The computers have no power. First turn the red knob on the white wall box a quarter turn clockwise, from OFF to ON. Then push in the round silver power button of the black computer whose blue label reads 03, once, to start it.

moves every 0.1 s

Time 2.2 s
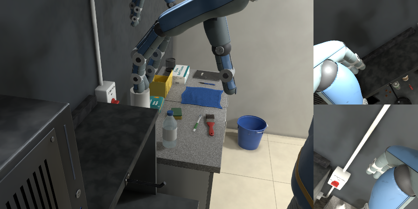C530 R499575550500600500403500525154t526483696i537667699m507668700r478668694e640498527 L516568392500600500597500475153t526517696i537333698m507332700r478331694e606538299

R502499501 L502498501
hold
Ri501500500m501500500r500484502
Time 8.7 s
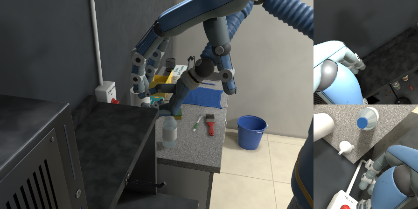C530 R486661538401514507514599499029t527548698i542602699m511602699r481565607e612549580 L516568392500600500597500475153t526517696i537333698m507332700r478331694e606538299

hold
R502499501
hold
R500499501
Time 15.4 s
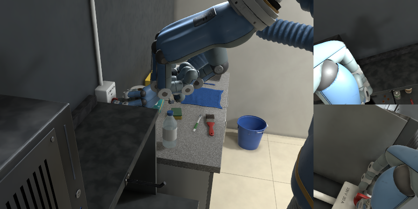C530 R457664539401514506493495400025t528549698i542600700m511600699r482565606e610587594 L512575387494598521600506501000t537429628i532424698m510430620r482436606e607552290

R526494500t500499500 L493519484515483502500
R536490499t498502500 L494519484515483502500i500501500
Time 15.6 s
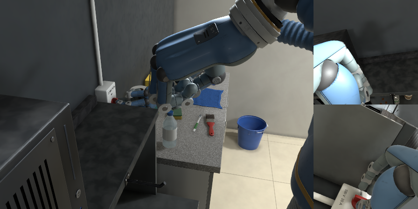C530 R462663539401514506493495400026t528548698i542599700m511600699r482565606e613586597 L510578385490595529599507512000t537429628i532424698m510430620r482436606e608559286

R544487499t498498500i500504500m500504500 L493520483514482502500
R550482498 L493521483514482502500i499500500
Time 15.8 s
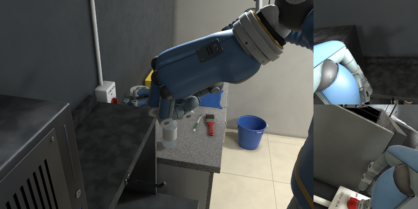C530 R470661539401514507493495400028t527548698i542601700m511602699r482565606e618585602 L508582382485592536597506524000t537429629i532424698m510430620r482436606e610565283

R552480498i500505500e531486524 L492521483514482502500
R550478498t500495500i500506500m500505500e530484521 L492521483515482502500i500499500
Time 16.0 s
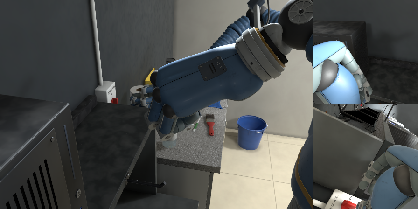C530 R479657539401514507493495400032t526546698i542604700m511604699r482565606e625582607 L506586379479588543594505535000t537429629i532424698m510430620r482436606e612570280

R545478498 L492522483515482502500
R537480498i500503500 L492522483514483502500
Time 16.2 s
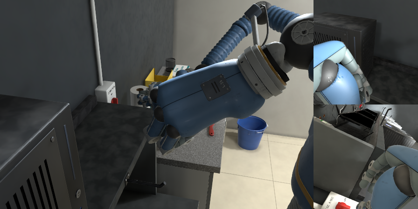C530 R487654538401514506493495400039t526542698i542607700m511607699r482565606e631579611 L504590376473583548589502545000t537429629i532424698m510430620r482436606e614576278

R529483498 L492522484514483502500i500501500
R520489499 L492522485514482502500i500502500
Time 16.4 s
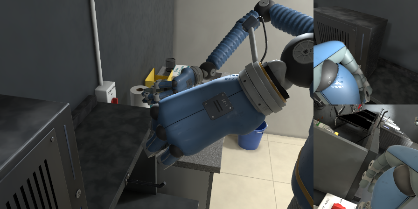C530 R491651538401514506493495400040t526542698i542608700m511608699r482565606e635577613 L502593373467578553584499554000t537429629i532423698m510430620r482436606e616582276

R512493500 L493522485515482502500i499500500
L493522485514482502500
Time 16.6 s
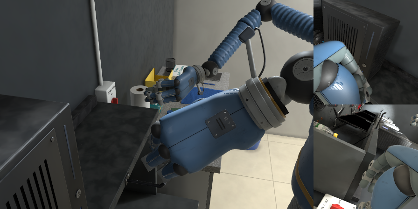C530 R493650538401515506493495400040t526542698i542608700m511608699r482565606e637576614 L500597371460573556577495563000t537430629i532423698m510430620r482436606e618586275

L493522485514482502500
R502498500 L493521485514482502500
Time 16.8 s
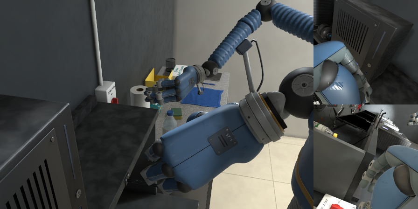C530 R493650538401514506493495400040t526542698i542608700m511608699r482565606e638576615 L498601368453567557570490570000t537430629i532423698m510430620r482436606e620590274

L493521486515482502500
L493521486515482502500
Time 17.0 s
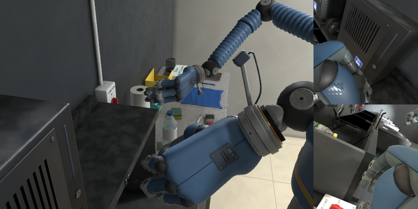C530 R493650537401514506493495400040t526542698i542608700m511608699r482565606e638576615 L496605365446561558562483576000t537430629i532423698m510430620r482436606e621593273

L493522486515483501500
L493522486514483501500
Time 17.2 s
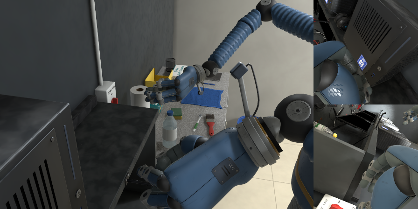C530 R493650537401514506493495400040t526542698i542608700m511608699r482565606e638576615 L494609363439555557554477581000t537430629i532423698m510430620r482436606e622596273

L493522487514482501500
L494520489514482502500
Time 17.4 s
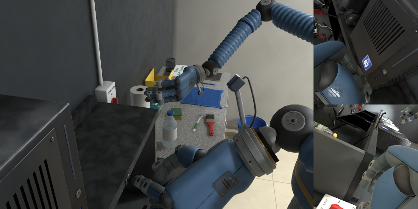C530 R493650537401514506493495400040t526542698i542608700m511608699r482565606e638576615 L492612360432549555546470584000t537430629i532423698m510430620r482436606e623597273

L495517490514482502500
L497514492514482502500
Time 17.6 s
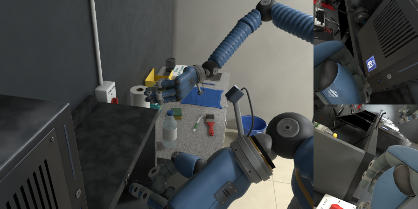C530 R493650537401514506493495400040t526542698i542608700m511608699r482565606e638576615 L490615358426543551537463585000t537430629i532423698m510430620r482436606e622597273

L498512494514482502500
L499509496512485501500
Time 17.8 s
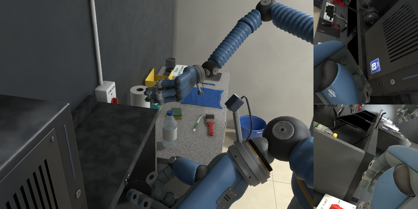C530 R493650537401514506493495400040t526542698i542608700m511608699r482565606e638576615 L489617357420538546528456585000t537430629i532423698m510430620r482436606e621595273

L499506498509489501500
L500503499505493500500
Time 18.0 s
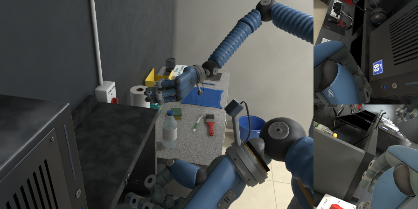C530 R493650537401514506493495400040t526542698i542608700m511608699r482565606e638576615 L488619356417535543523451584000t537430629i532423698m510430620r482436606e619594274

hold
hold
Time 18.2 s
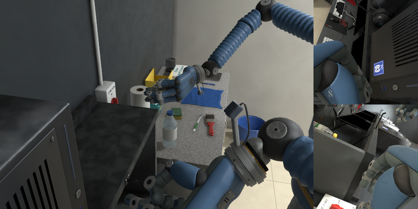C530 R493650537401514506493495400040t526542698i542608700m511608699r482565606e638576615 L488619356416534542521450584000t537430629i532423698m510430620r482436606e619593274

hold
hold
hold
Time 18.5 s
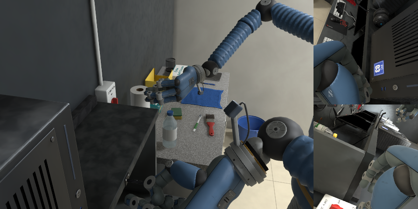C530 R493650537401514506493495400040t526542698i542608700m511608699r482565606e638576615 L488619356416535542521450584000t537430629i532423698m510430620r482436606e618592274

L502497501
L503496502
L504496502
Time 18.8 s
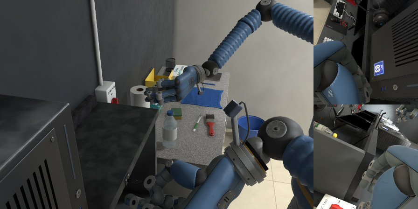C530 R493650537401514506493495400040t526542698i542608700m511608699r482565606e638576615 L488619356416535542521450584000t537430629i532423698m510430620r482436606e618592274

hold
L503497501
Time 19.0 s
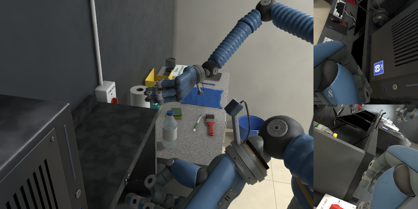C530 R493650537401514506493495400040t526542698i542608700m511608699r482565606e638576615 L489618356416535542521450584000t537430629i532423698m510430620r482436606e618592274

hold
hold
hold
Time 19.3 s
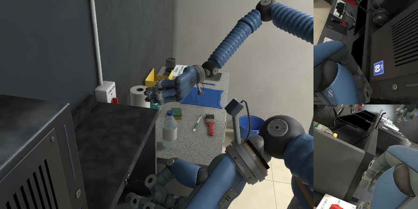C530 R493650537401514506493495400040t526542698i542608700m511608699r482565606e638576615 L489618356416535542521450584000t537430629i532423698m510430620r482436606e618592274

L487495500501501500500
L473492499
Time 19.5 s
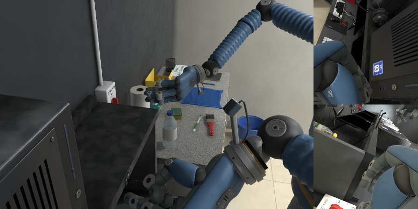C530 R493650537401514506493495400040t526542698i542608700m511608699r482565606e638576615 L486618356416535542522450584000t537430629i532423698m510430620r482436606e618592275

L458490499
L453490500
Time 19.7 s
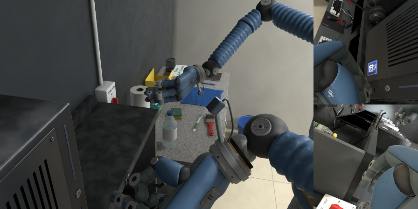C530 R493650537401514506493495400040t526542698i542608700m511608699r482565606e638576615 L478617356417535543522449583000t537430629i532423698m510430620r482436606e615588276

L457491502
L467493504
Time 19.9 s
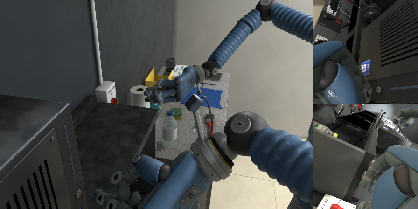C530 R493650537401515506493495400040t526542698i542608700m511608699r482565606e637576615 L470616356417535543522449583000t537430629i532423698m510430620r482436606e610582279

R503498501 L479495504
L487496504
